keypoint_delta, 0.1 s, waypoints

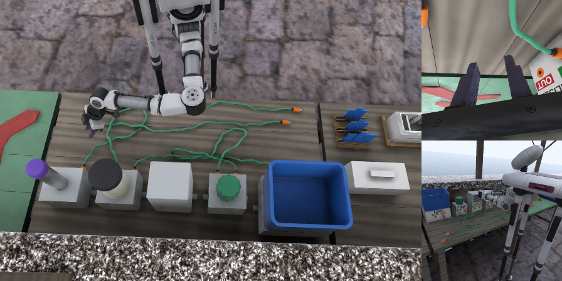R -507 1232 570, -45 86 -23, 45 -1 -89, 34. Base. Camera 2139, 1 92 40, 100 -2 0

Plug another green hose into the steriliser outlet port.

R508505511501501523483501516 B501500500
